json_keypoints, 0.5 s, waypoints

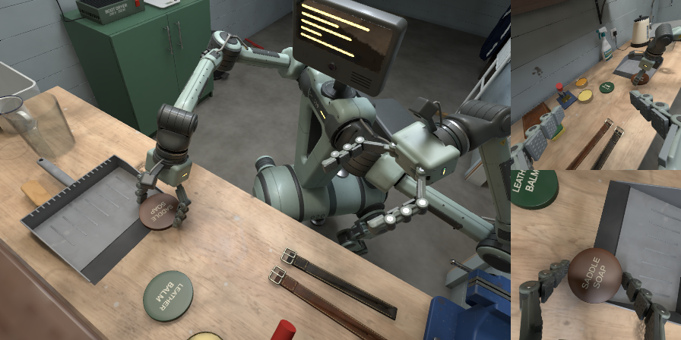R 597 244 19, 31 18 -93, 73 -68 11, 96. L 276 426 254, 90 15 -41, 13 -99 -9, 116. Camera 490 643 601, -19 -63 -75, -97 21 7
{"right": {"points": [560.2, 222.1, 131.1, 554.8, 283.2, 12.7, 639.5, 204.4, 25.3]}, "left": {"points": [168.2, 407.6, 303.2, 284.9, 358.7, 248.3, 267.6, 493.1, 260.4]}}

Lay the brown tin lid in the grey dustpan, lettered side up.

{"right": {"points": [589.3, 202.8, 188.7, 584.1, 266.3, 73.2, 662.8, 190.5, 79.9]}, "left": {"points": [168.4, 407.6, 303.2, 285.1, 358.8, 248.2, 267.8, 493.1, 260.3]}}
